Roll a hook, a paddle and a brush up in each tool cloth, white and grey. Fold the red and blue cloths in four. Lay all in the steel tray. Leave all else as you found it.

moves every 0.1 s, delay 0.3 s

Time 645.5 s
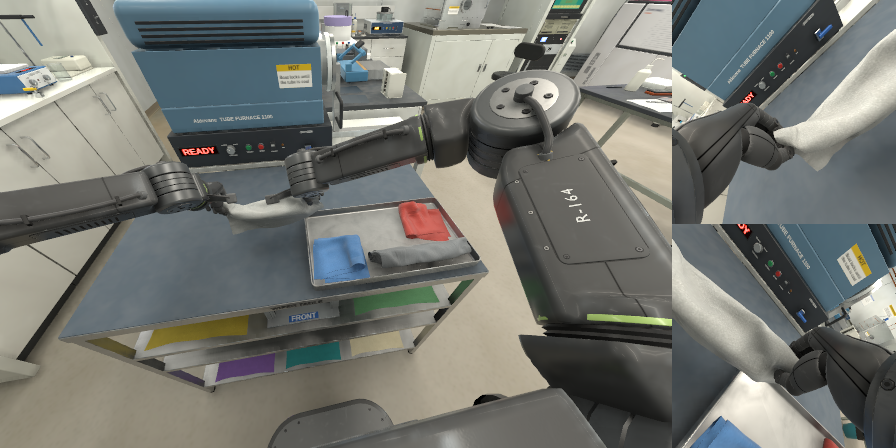C546 R484596363509598516478487597000t513536601i517549604m503550605r490547603l477549592e555528317 L431596354496599513520513403000t513464602i518451605m504453604r489456602l477455592e387541269

R534498511 L533498511503500501500
R533499511503500500500 L533499511503500501500
R533498511 L533499511503500501500
R533498511503500500500 L533498512503500501500
R533498511503500501500 L533498512503500501500e527500521
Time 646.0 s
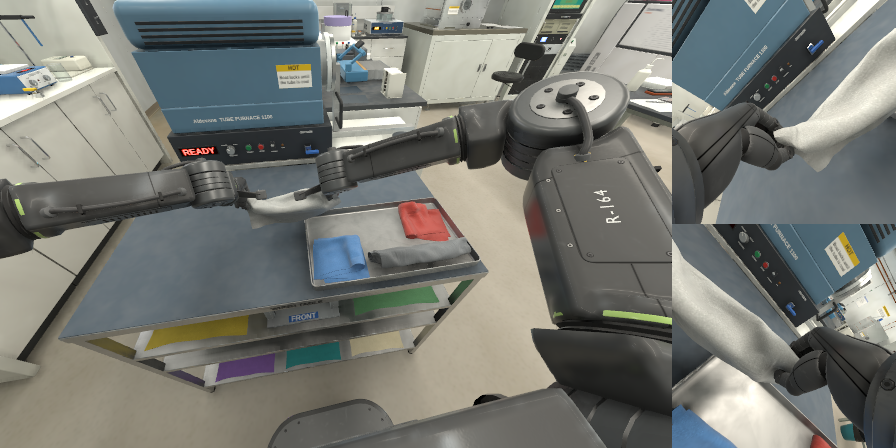C546 R498596369508598519478483596000t513536601i517549604m503550605r490547603l477549592e566528316 L444596359495598517520517404000t513464602i518451605m504453604r489456602l477455592e395540278

R534499511503500501500 L533498511503500501500e528498520
R533499511503500501500 L533499511
R533499511 L533498511503500501500
R533498511503500501500e526512492 L533498511503500501500
R533499511e527513491 L533499511503500501500
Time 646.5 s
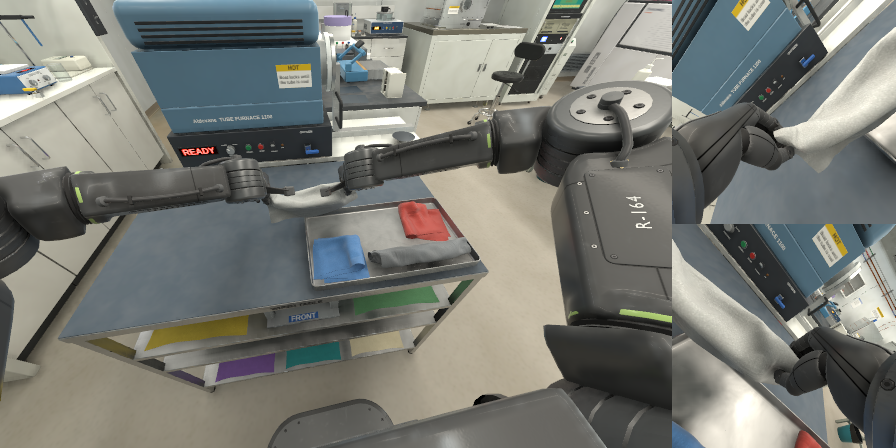C546 R510595373507597523478479595000t513536601i517549604m503550605r490547603l477549592e576530313 L456596364494598520520521404000t513464602i518451605m504453604r489456602l477455592e404541286

R531501510504501500500 L531500510503500502500
R529502510504501500500 L530502510504500502500
R528504510505501500500 L528503510505500502500
R527505510505500500500 L527505510505500502500
R526505510505500500500 L526505510505499502500
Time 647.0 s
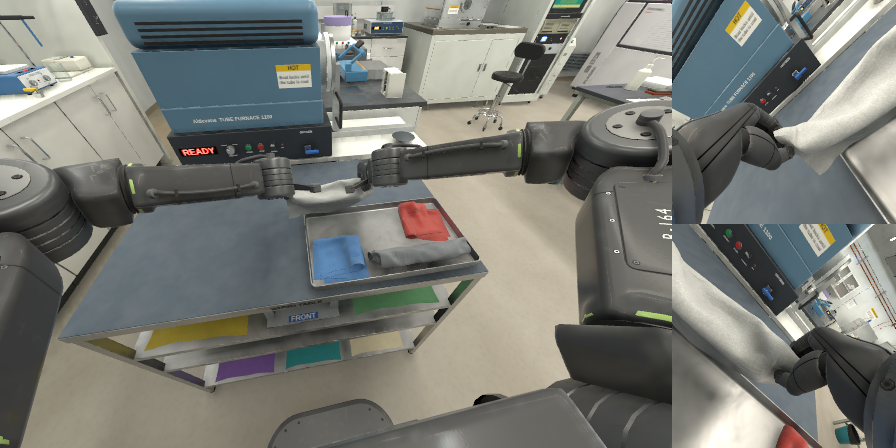C546 R522596378506596526479476595000t513536601i517549604m503550605r490547603l477549592e587533310 L469596369492597523520524405000t513464602i518451605m504453604r489456602l477455592e415541293

R527505510505500500500 L527505509505499503500e530507510
R526505510505500500500 L527504509505499503500e533505510
R525505508505500500500 L525505508505500503500
R519506503 L519507504
R511507497503500500500 L511508498
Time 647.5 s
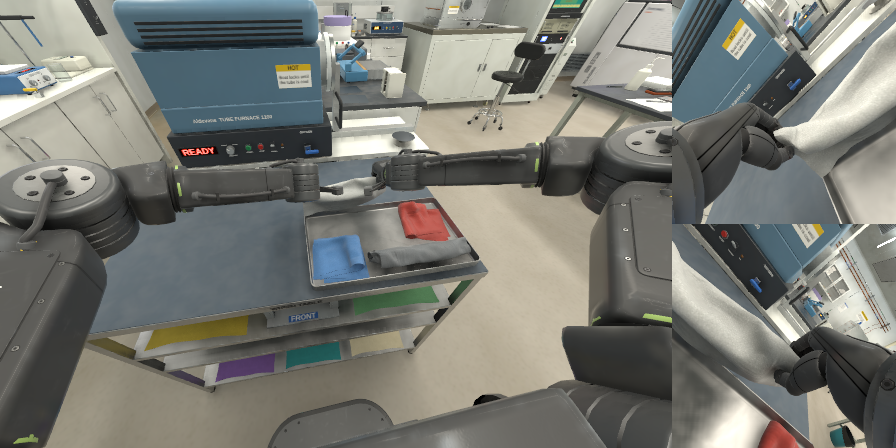C546 R531597382506595532479470593000t513536601i517549604m503550605r490547603l477549592e594537306 L478597373489595528520530407000t513464602i518451605m504453604r489456602l477455592e425544297

R505509493 L505509493501500501500
R501509490 L502509490
R501510490 L501510489
R502509489e506511497 L502510489500499501500
R502509488499500500500 L502510488499499501500
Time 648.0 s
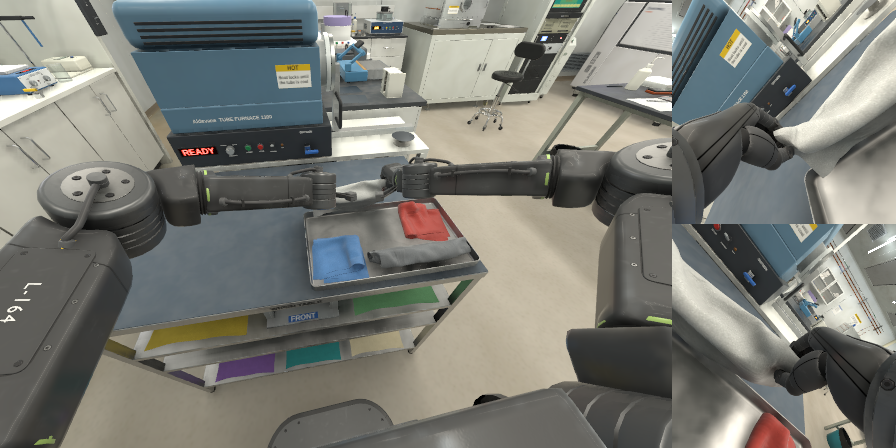C546 R538601383506593536479466592000t513536601i517549604m503550605r490547603l477549592e598541304 L485601374486594532519534408000t513464602i518451605m504453604r489456602l477455592e433546299

R502509486498500500500 L502509486498499501500
R502509485497500500500 L502509485497500500500
R502509484497500499500 L502508484496500500500
R502508484497500499500 L502508484496500500500e501498500
R502508484496500499500 L502508484496500500500e505495501
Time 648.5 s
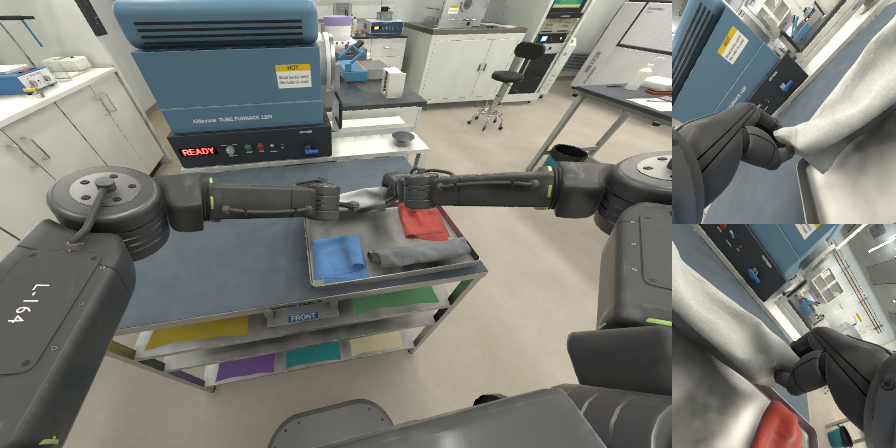C546 R539605379506593535479467592000t513536601i517549604m503550605r490547603l477549592e600544303 L486605370485594531519533408000t513464602i518451605m504453604r489456602l477455592e433548299

R502508486496500499500 L502508486496499500500e507492501
R501508488495500499500 L502508488495499500500e507494501
R501508490495500499500 L501508490495499500500e506497501
R501508491495500499500 L501508491495500500500
R501508491495500499500 L500508491494500500500
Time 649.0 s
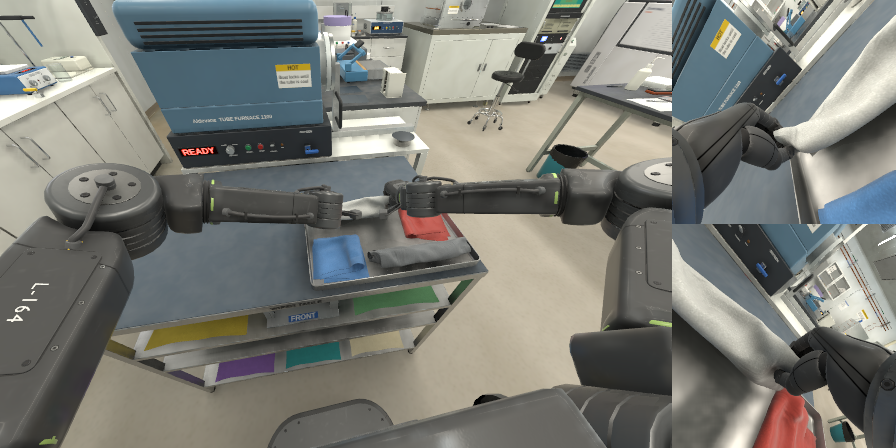C546 R540608374507595531479471593000t513536601i517549604m503550605r490547603l477549592e602545301 L487608365484595527519529406000t513464602i518451605m504453604r489456602l477455592e433547300

R501507491494500499500 L501508491494500500500
R500508493493500498500 L501508493493500500500
R500508496492500498500 L500508496492500500500
R499508498491500498500 L500508498491500499500
R499508499491500498500 L499508499491500499500
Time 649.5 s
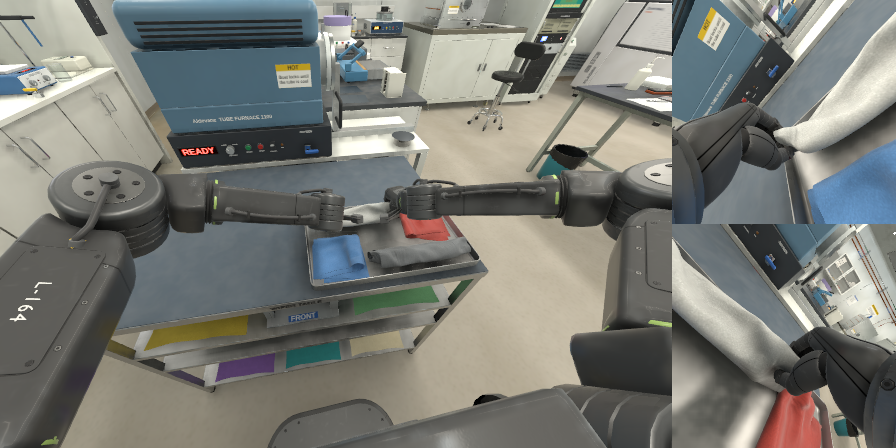C546 R541612370508597524479478595000t513536601i517549604m503550605r490547603l477549592e603545301 L488611361484597519520522404000t513464602i518451605m504453604r489456602l477455592e434546300

L500506499493500499500
R499503499
hold
hold
L499499499
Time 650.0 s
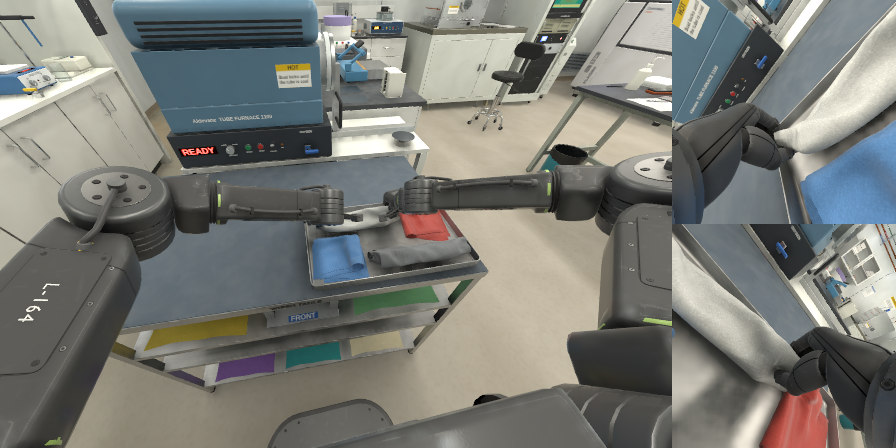C546 R541615370510598514478488597000t513536601i517549604m503550605r490547603l477549592e600544303 L488614361485598509520512403000t513464602i518451605m504453604r489456602l477455592e435548300

hold
hold
hold
R499499499 L498499499
R498499498 L497499499
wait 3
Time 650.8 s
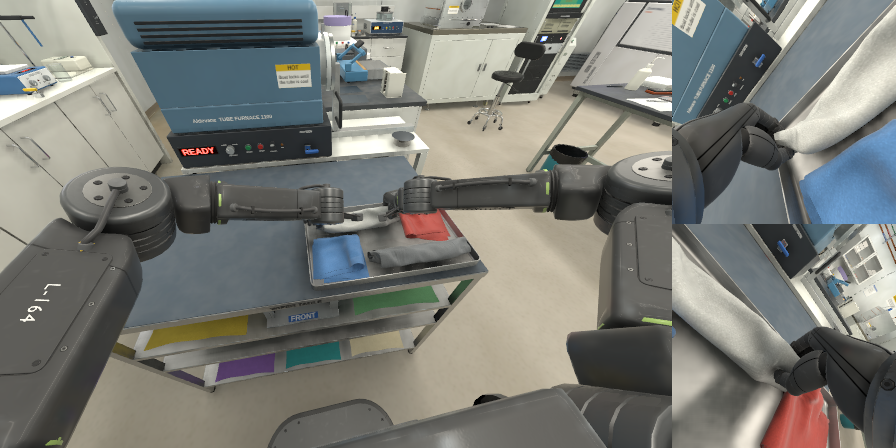C546 R541615370511599513478489597000t513536601i517549604m503550605r490547603l477549592e600544303 L488615361485599507520510403000t513464602i518451605m504453604r489456602l477455592e435548300

hold
R499500502495500498500 L499501501495500499500
R498502505489500497500 L498502504490500499500
R498503507485500495500 L498504507485500498500
R497504508483500495500 L497504508483500497500
R497504508483500495500 L498505508482500497500
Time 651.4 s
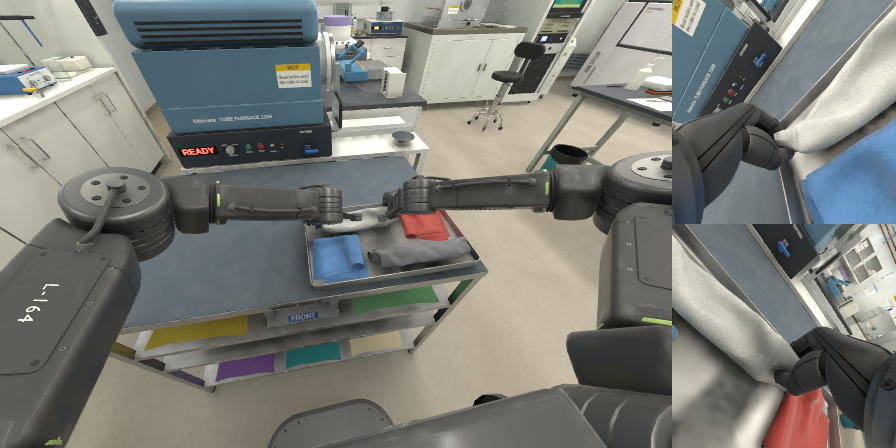C546 R540615369511599513478490597000t513536601i517549604m503550605r490547603l477549592e600544303 L487615361485599507520510402000t513464602i518451605m504453604r489456602l477455592e435548300

R497504508483500495500 L498505508482500497500
R497504508483500495500 L498504508483500497500
R497504508484500496500 L498504507484500497500
R497502505488500497500 L498503505488500498500
hold
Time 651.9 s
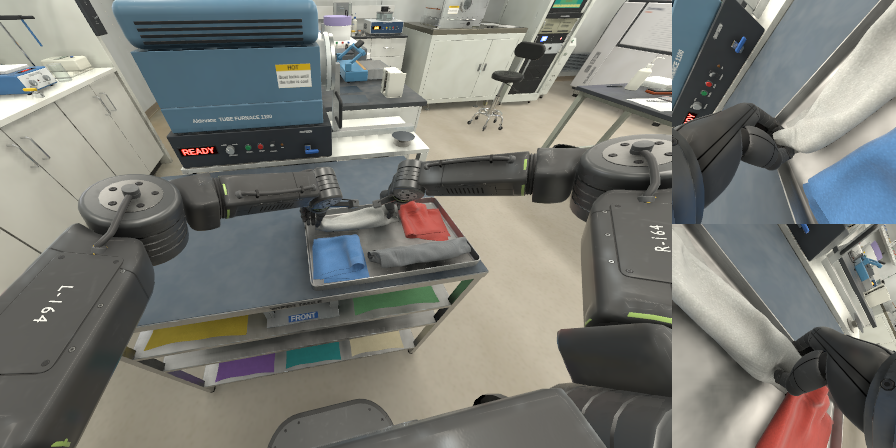C546 R540617372517598494478510597000t513536601i517549604m503550605r490547603l477549592e592541308 L487617363487598488520490403000t513464602i518451605m504453604r489456602l477455592e439551300

hold
hold
hold
hold
hold
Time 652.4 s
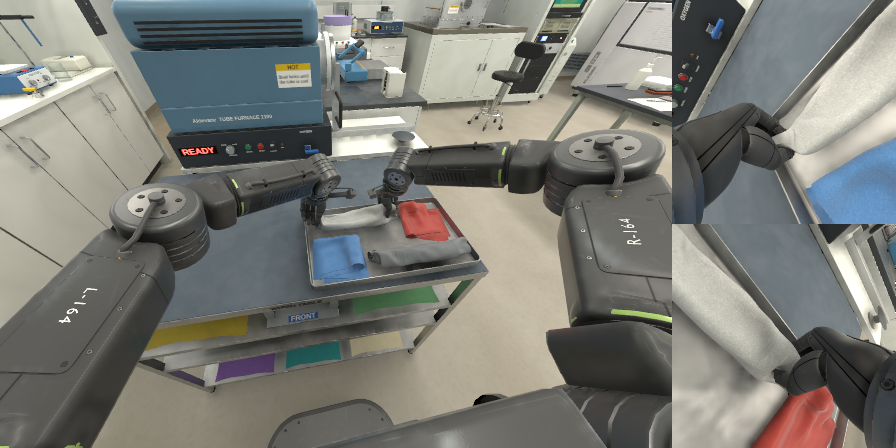C546 R540618374521595477479527594000t513536602i517549604m503550605r490547603l477549592e586542312 L487618365490595470520473406000t513464602i518451605m504453604r489456602l477455592e444555301

hold
hold
R500499499501500500500 L499499498501500500500e498505499
R500499499502500500500t500501501i500498500r500501500l500501500 L499499498502500500500t500498499i500504499m500499500r500499500l500498500
R500499499503500501500t500494502i500502501m500502500r500505500l499504500 L499499498t500505501i500500499m500497501r500495500l500496500
Rt499490503i500504501m500503501r500507500l500506500 L499498499503500500500t500510502i500496500m500494501r500491500l499491500
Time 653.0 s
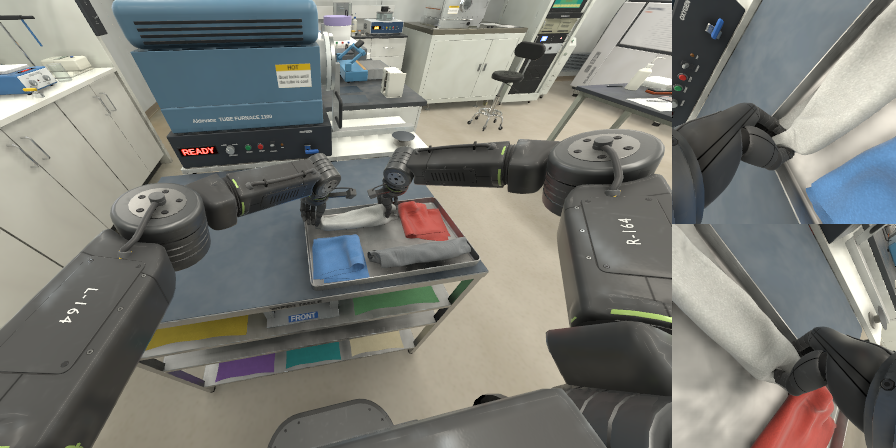C546 R540618374521595477479527594000t513536602i517549604m503550605r490547603l477549592e586542312 L487618365490595470520473406000t513464602i518451605m504453604r489456602l477455592e444555301

R500498499503500501500t500490502 Lm500496501r500493500l499493500
Rt500491501i500505500m500504500r500505500l500506500 L499498499503500500500t500509501i500493501m500494500r500493500l500494500
R499498498503500500500t500497500i500502500m500502500r500502500l500502500 L499498498503500501500t500504500i500497500m500498500r500497500l500496500e501496501
R499498498t500495500i500505500m500505500r500505500l500505500 Lt500506500i500495500m500495500r500494500l500494500e501495500
R499498498503500500500t500498500i500502500m500502500r500502500l500502500 L499498498503500501500t500502500i500498500m500498500r500497500l500497500
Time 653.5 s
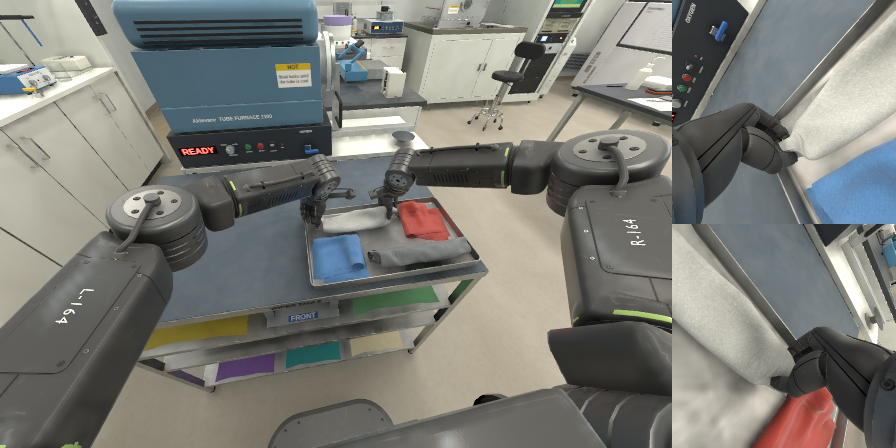C546 R540618374520596480479524595013t513527604i517552605m503553605r489553603l477554592e587542311 L486618365490596473520475405012t513473604i518448605m504448605r489448602l476447592e442555301

Rt500494500i500506500m500506500r500505500l500506500 Lt500506500i500495500m500494500r500494500l500494500
R499499499503500501500t500498500i500502500m500502500r500502500l500502500 L499499499503500500500t500503500i500498500m500497500r500498500l500497500
Rt500494500i500506500m500506500r500506500l500506500 Lt500506500i500494500m500494500r500495500l500494500
R500498499503500501500t500498500i500502500m500502500r500502500l500502500 L499499499503500500500t500502500i500497500m500498500r500498500l500498500
Rt500494500i500506500m500506500r500506500l500506500 Lt500506500i500494500m500495500r500494500l500495500
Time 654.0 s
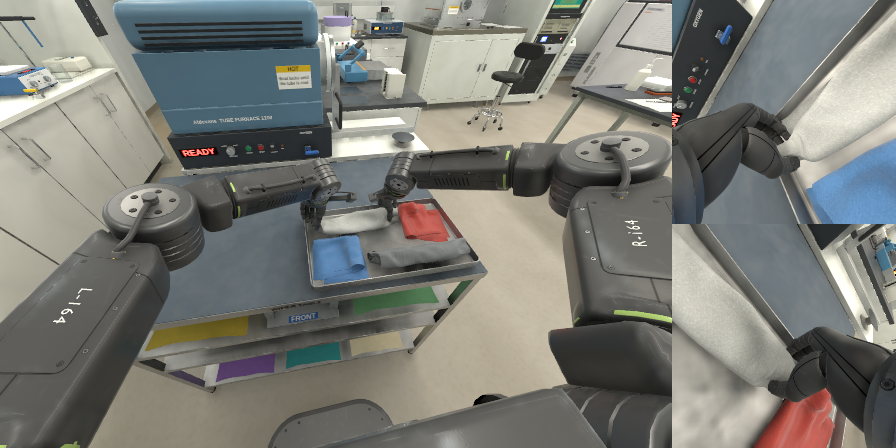C546 R540619374520596483479522595023t513522604i517557605m503557605r489558603l477560592e587542311 L486619365489596476520479404024t513479604i518443605m504443605r489442602l477441592e442555301

R500497499503500500500t500498500i500502500m500502500r500502500l500502500 L499498498503500501500t500502500i500498500m500498500r500498500l500498500
R500495499502500501500t500494500i500505500m500505500r500505500l500505500 L499495498502500500500t500505500i500495500m500495500r500495500l500495499
R501493499502500502500t500498500i500501500m500501500r500502500l500501500 L498493498503500499500t500502500i500498500m500498500r500498500l500498499
R501491499502500502500t500494500i500505500m500505500r500505500l500505500 L496491498t500505500i500495500m500495500r500495500l500495500
R501490498502500502500t500498500i500502500m500502500r500502500l500502500 L496490498503500498500t500502500i500498500m500498500r500498500l500498500
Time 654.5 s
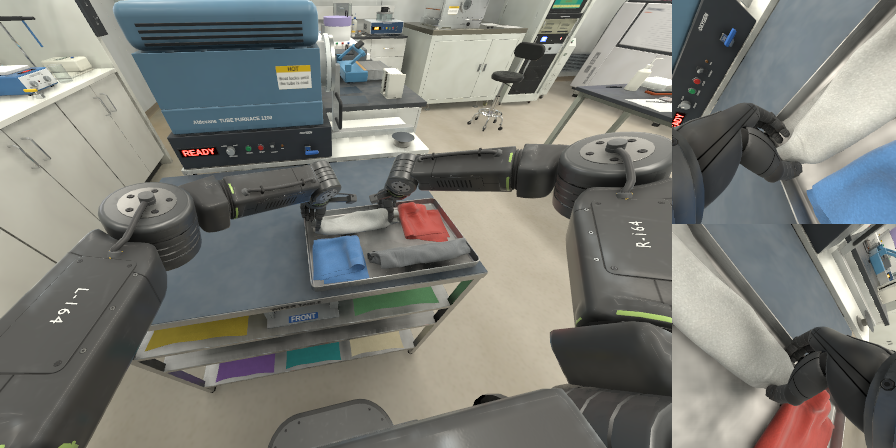C546 R540618374519597486479518596036t512515604i518564605m503564605r489565603l477566592e589542310 L486619365488597480520482404037t512485604i518436605m504436605r489435602l477434592e441554301

R502489498502501502500t500495500i500505500m500505500r500505499l500504500 L496489498t500505500i500495500m500495500r500495500l500496500
R502488499502501503500t500498500i500502500m500502500r500502499l500501499 L496488498503499498500t500502500i500498500m500498500r500498500l500499500
R504483499503501505500t500494500i500505500m500505500r500505500l501503500 L495483497505499497500t500506500i500495500m500495500r500495500l500496500
R505477498505500507500t500498500i500502500m500502500r500502500l500502500 L493477496507499496500t500502500i500499500m500498500r500498500l500498500
R506471498506500508500t500494500i500505500m500505500r500505500l500503499 L491472495509499495500t500506500i500495500m500495500r500495500l501497500
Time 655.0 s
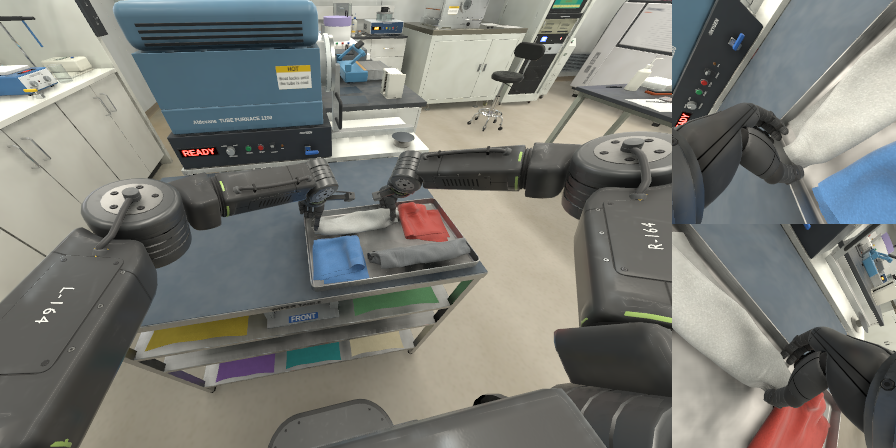C546 R540615374516598489479515597048t512509605i518570605m503570605r489570602l477572592e591541309 L485615365490598483520485403048t512491604i518430605m504430605r489430602l477428592e438552300

R506468497507500509500t500497500i500502500m500502500r500502500l500502499 L491469494510500494500t500502500i500498500m500498500r500498500l500498500e474483493
R507467498507501509500t500494500i500506500m500506500r500505500l500506498e519495483 L491468494510500494500t500506500i500495500m500495500r500495500l500495498e474482492
R507470498506501509500i500504500r500504500l500506498 L492469495509500494500m500496500
R505477499 L494477496507500496500
R502487498503500504500 L496486497
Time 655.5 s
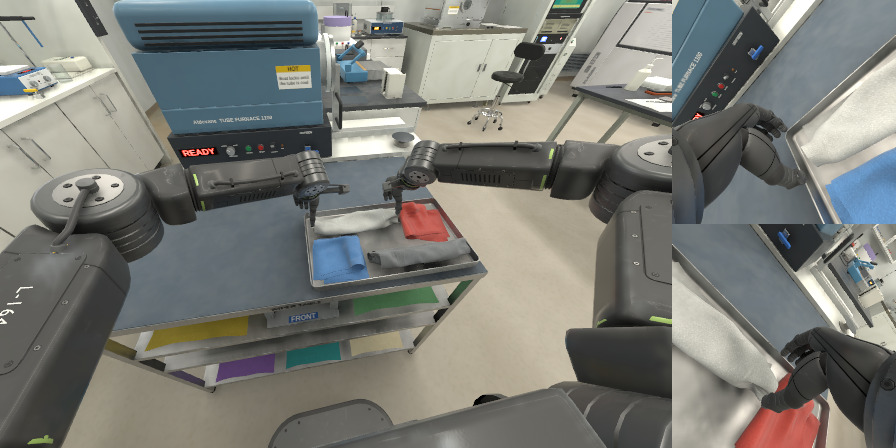C546 R542606374507600495478506597059t512504605i518575605m503575605r489575602l477574592e597540304 L483606364496600493520494402058t512496604i518425605m504425605r489425603l477424591e430548299

R500494499
R500498499
R500499499500500500500
L499499499
hold
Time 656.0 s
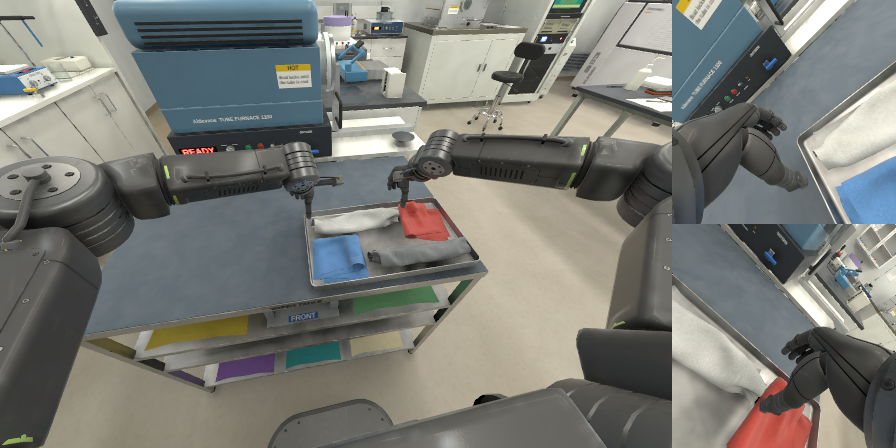C546 R544599374500600500478500598066t512500605i518578605m503579605r489579602l477580590e602538300 L482599364500600500520500402066t512500604i518422605m503421605r489421603l477420590e424543297

R500499499 L497499497i500498500m500499500r500499500
R505501504501500500500 L488497489500501500500e488489494
R511502510 L476494479500502500500t500502500m500498500r500498500l500499500e476482488
R517504514502501500500 L467491471500503500500e463481481
R519504516503501500500 L462490467500503500500i500498500m500498500r500498500l500499499e458484477
R520505517 L461490466499503500500
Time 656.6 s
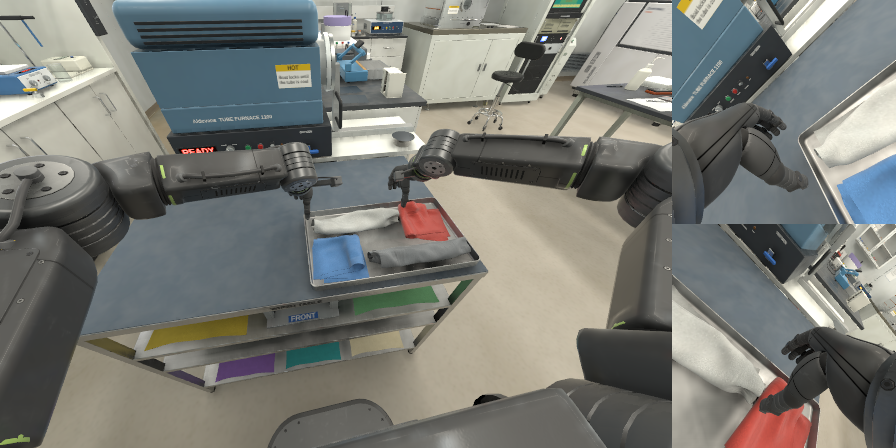C546 R544599375500600500478500598066t512500605i518578605m503579605r489579602l477580590e602538300 L480599362500600500519500402067t512500604i518420605m503421605r489421603l477420590e423542296

R520505518503501501500 L460491465499503500500t500502500r500498500l500498499
R521505518503501501500 L460491465499504500500m500499500
R521505517503501501500 L460491465499504500500i500499500m500498500r500498500l499496498
R521505517503501500500 L460490465500504500500
R521505517503501500500 L460490465500504500500t501501500i500498500m500498500e460497461
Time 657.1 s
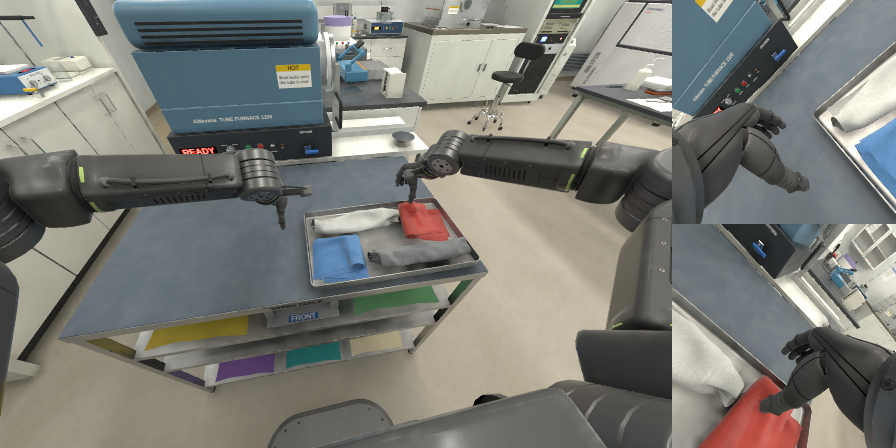C546 R552601382499600503479497598066t512500605i518578605m503579605r489579602l477580590e603540300 L466595351500600500516500401072t512503604i518418605m503419605r489418603l477420590e408536288

R521505518503501500500 L460490465500504500500e463497459
R521505518503501500500 L460490465499504500500t500502500i499498500m500498500r500498499l499496498
R520505518503501500500 L460491464499504500500m500499500
R520505517503501500500 L460490465499504500500t500502500m500499500l499496498
R520505517503501501500 L461491465m500499500
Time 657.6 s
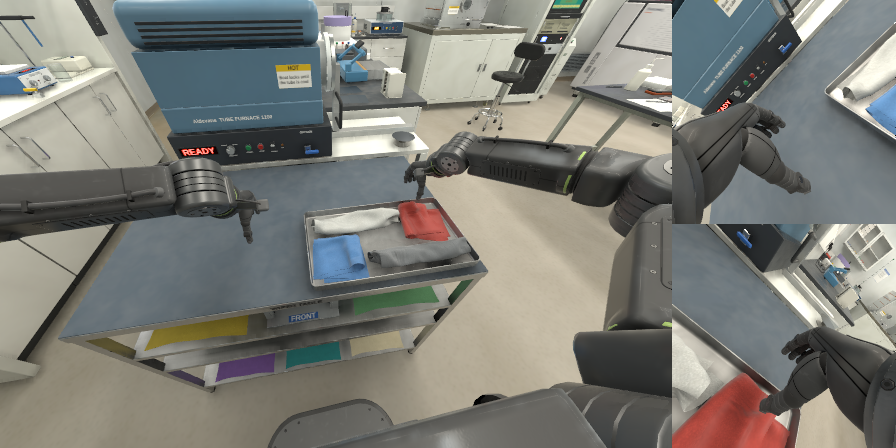C546 R559603388499600506480494598066t512500605i518578605m503579605r489579602l477580590e603543300 L453592339500600501511501401076t513505604i518416605m503416605r489416603l477419589e392535274

R520505516 L463491467499503500500
R515503512502501500500 L473493475
R509502507 L484496485500502500500l500498499
L493498493
hold
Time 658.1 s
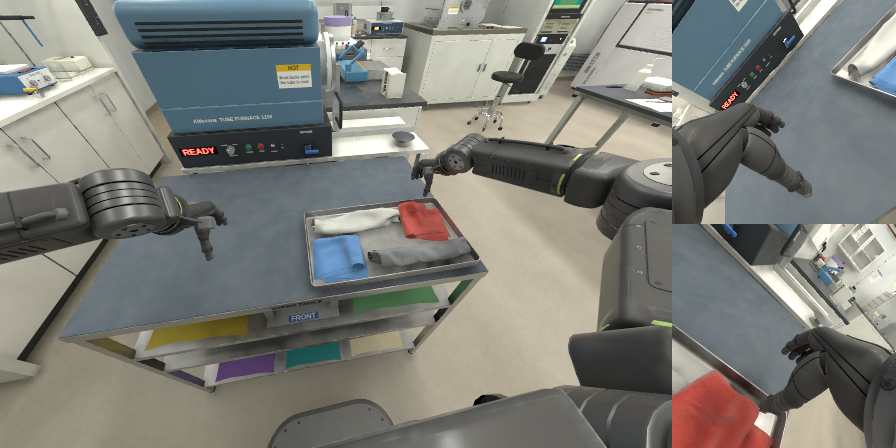C546 R568606396498600509481491598066t512500605i518578605m503579605r489579602l477580590e602546302 L437588326500600500506500400080t513507604i517415605m503415605r489415602l477417588e380537256

hold
hold
hold
hold
hold
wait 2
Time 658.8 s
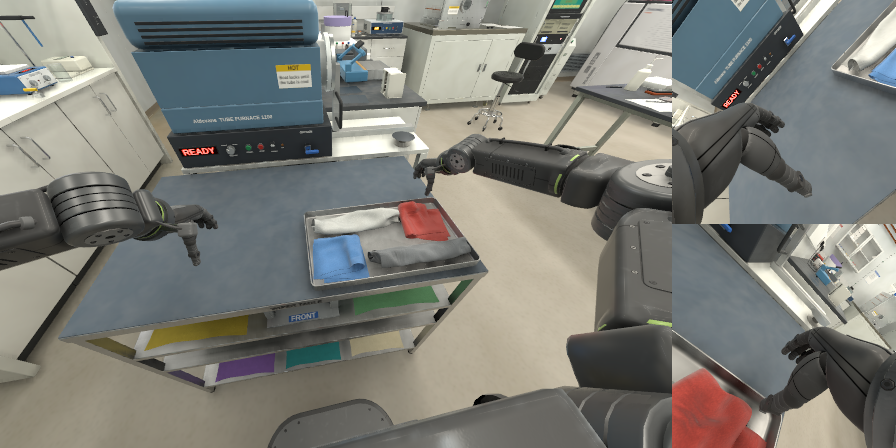C546 R569606397498599510482490598066t512500605i518578605m503579605r489579602l477580590e602546302 L434588323500600500504500400080t513507604i517415605m503415605r489415602l477415587e377538250

R499508498e496500504
R499517498
R498525498
R498528498
R499524498
R500518498
R500513498
R500510499
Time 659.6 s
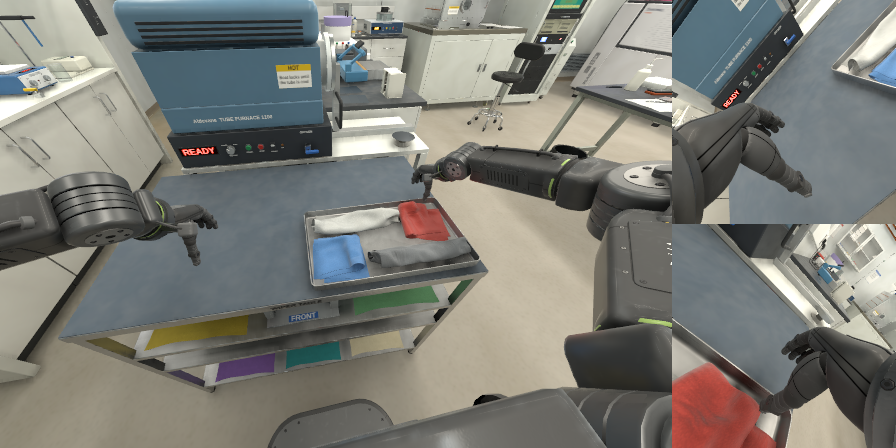C546 R569612397498599510482490598066t512500605i518578605m503579605r489579602l477580590e600548303 L434588323500600500505500400080t513507604i517415605m503415605r489415602l477415587e377538250

R500509499
R501508499
R502505499
R504503499
R506501500
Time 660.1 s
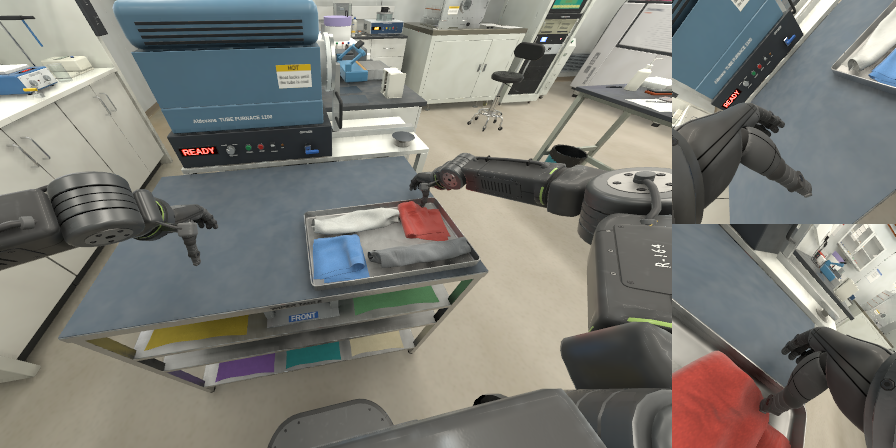C546 R569618397498599510482490598066t512500605i518578605m503579605r489579602l477580590e600550304 L434588323500600500504500400080t513507604i517415605m503415605r489415602l477415587e377538250

R507500500
R507499500
R507499499
R507499499
R507499499
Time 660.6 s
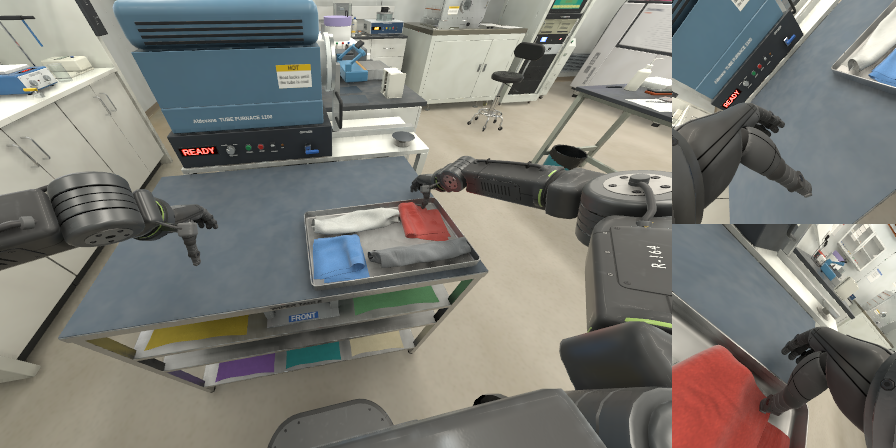C546 R571620397498599510482490598066t512500605i518578605m503579605r489579602l477580590e600551304 L434588323500600500505500400080t513507604i517415605m503415605r489415602l477415587e377538250

R507499500
R507499500
R507499500
R506499500
hold
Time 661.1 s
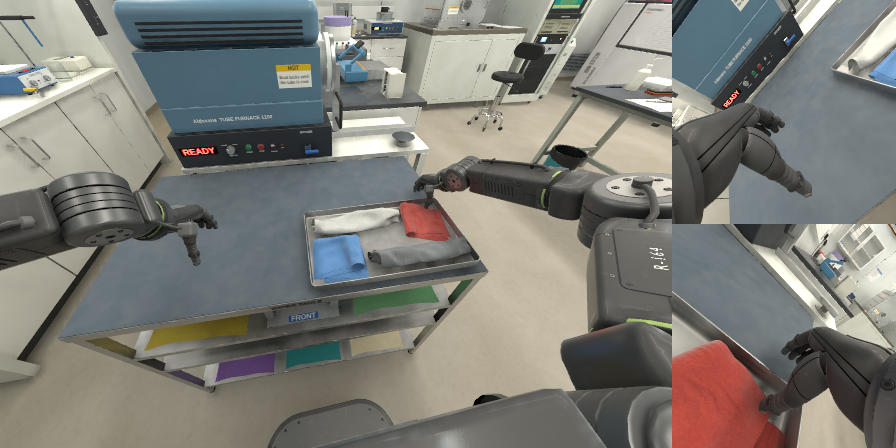C546 R573620397498599510482490598066t512500605i518578605m503579605r489579602l477580590e600552304 L434588323500600500505500400080t513507604i517415605m503415605r489415602l477415587e377538250

R502499499
hold
hold
hold
R500494499
